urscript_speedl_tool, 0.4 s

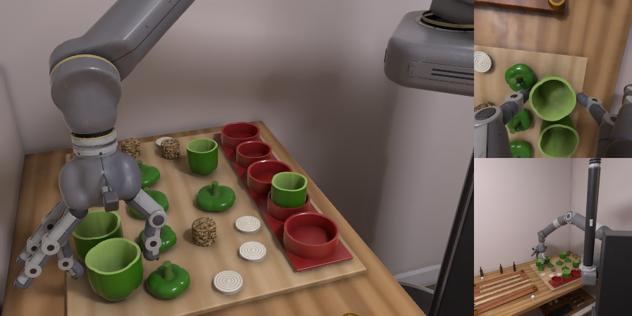R -194 495 557, 3 99 -14, -94 -2 -35, 90, tips 0 -58 176, 30 125 157, 0 55 178, -30 125 157. Base. Camera 569, 0 50 87, 100 1 0

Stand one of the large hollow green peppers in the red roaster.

speedl(in_tool([0.000, 0.000, 0.000, 0.00, 0.00, 0.00]), a=5)
rq_move(151)
set_thumb([0.000, 0.022, -0.002])
set_index([0.000, -0.011, 0.011])
set_middle([0.000, -0.027, -0.002])
set_ring([0.000, -0.011, 0.011])
set_base([0.000, 0.000, 0.000])
